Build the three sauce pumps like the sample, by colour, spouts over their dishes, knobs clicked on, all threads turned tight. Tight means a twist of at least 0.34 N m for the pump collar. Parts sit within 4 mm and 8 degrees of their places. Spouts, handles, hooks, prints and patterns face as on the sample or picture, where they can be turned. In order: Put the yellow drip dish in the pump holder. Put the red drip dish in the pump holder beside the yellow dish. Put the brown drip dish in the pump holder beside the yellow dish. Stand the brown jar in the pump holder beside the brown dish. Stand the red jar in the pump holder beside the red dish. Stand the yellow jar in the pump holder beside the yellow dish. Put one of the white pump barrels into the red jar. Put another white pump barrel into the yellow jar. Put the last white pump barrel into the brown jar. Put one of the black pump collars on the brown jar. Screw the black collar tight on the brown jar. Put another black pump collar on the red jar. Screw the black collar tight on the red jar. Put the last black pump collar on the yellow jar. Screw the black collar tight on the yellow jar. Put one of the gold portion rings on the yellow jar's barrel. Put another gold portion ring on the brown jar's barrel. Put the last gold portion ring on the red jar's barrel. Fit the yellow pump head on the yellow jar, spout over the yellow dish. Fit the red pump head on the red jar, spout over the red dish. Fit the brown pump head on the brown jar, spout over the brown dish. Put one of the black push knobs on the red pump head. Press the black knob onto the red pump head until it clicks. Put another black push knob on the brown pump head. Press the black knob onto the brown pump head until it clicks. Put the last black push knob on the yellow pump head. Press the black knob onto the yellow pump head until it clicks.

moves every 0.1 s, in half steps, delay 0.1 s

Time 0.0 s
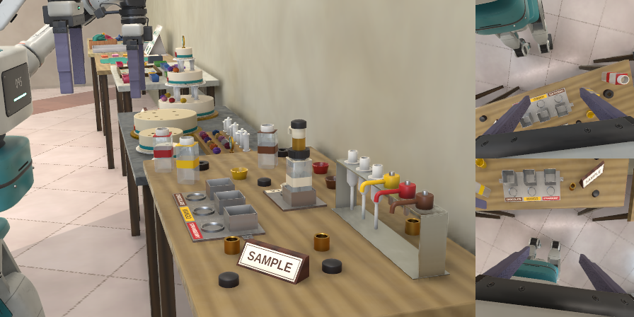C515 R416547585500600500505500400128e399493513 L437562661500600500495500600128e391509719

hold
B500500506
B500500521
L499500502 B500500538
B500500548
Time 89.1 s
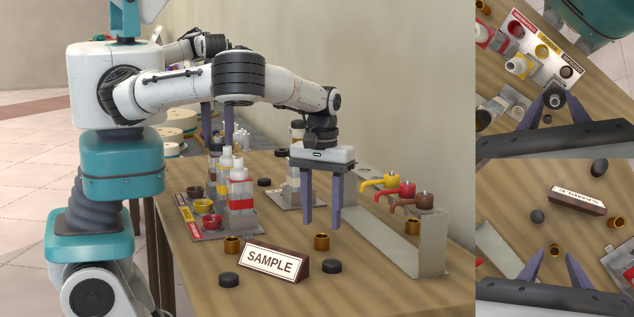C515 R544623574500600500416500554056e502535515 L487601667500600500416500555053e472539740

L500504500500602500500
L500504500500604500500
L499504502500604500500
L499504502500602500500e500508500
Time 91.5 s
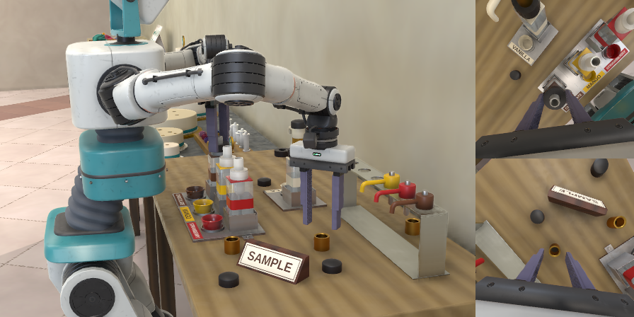C515 R544623574500600500416500554056e502535515 L488602667500600500447500415053e474548739

L500504500500586500500
L500504500500566500500
L500504500500536500500
L500504500500512500500
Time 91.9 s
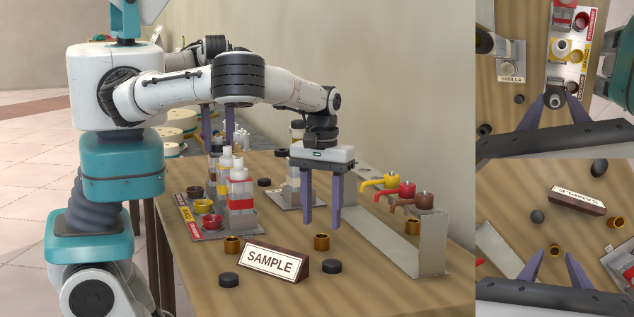C515 R544623574500600500416500554056e502535515 L488602667500600500410500457053e474549739

hold
hold
L500504500500502500512
hold
L500504500500500500500
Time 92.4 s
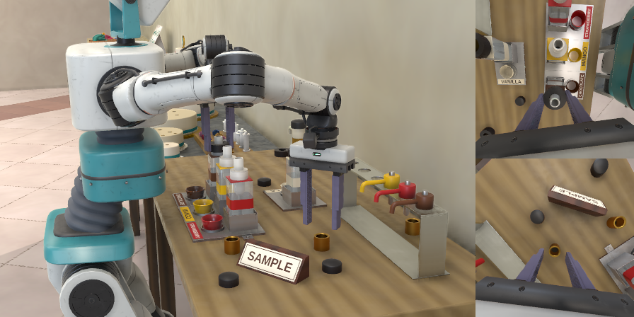C515 R544623574500600500416500554056e502535515 L488602667500600500409500460053e474549739

hold
hold
hold
L499498502500486500500
L499498502500460500500
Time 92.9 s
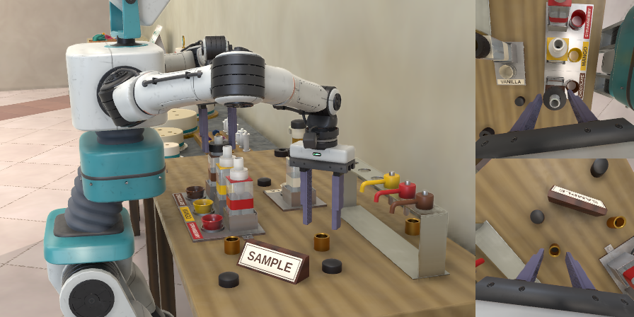C515 R544623574500600500416500554056e502535515 L488603667500600500409500459065e474549739

L500500500500432500500
L500500500500410500500e498486499
Re502498501 L500500500500398500500
L500500500500394500500
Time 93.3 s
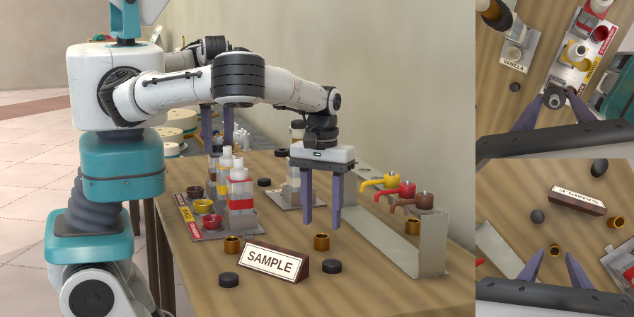C515 R544623574500600500416500554056e502535515 L487602667500600500438500422065e474548740

L500500500500394500500
L500500500500394500500
L502500501500394500500
L500500500500396500500
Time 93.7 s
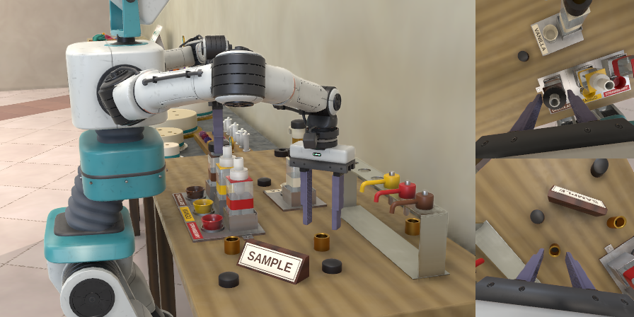C515 R544623574500600500416500554056e502535515 L487602667500600500515500401065e473545740

L500500500500394500500e496484502
L500500500500394500500
L500498500500394500500
L500500500500394500500
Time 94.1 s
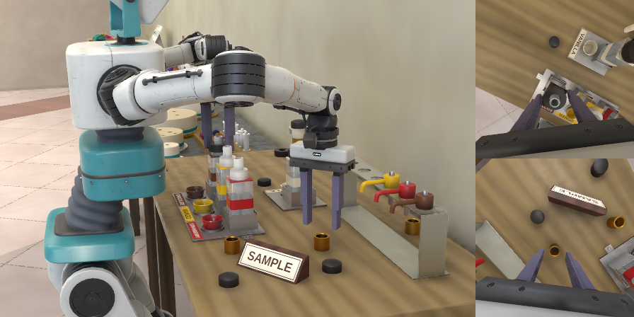C515 R544623574500600500416500554056e502535515 L488602667500600500582500443065e472542740

L500500500500396500500
L500500500500396500500e496484502
L500500500500394500500
L500500500500394500500
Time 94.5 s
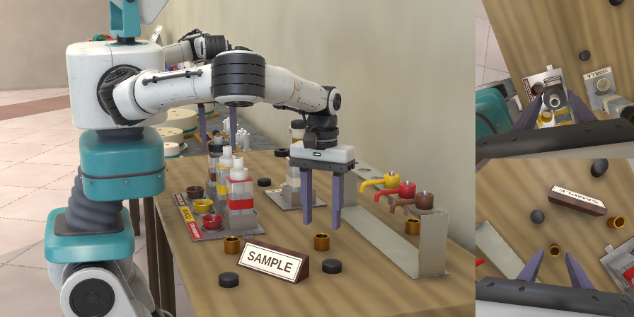C515 R544623574500600500416500554056e502535515 L488602667501600500598500520065e472540740

L500500500499394502500e496482500
L500500500499394502500
L500498500500394500500
L500500500500394500500
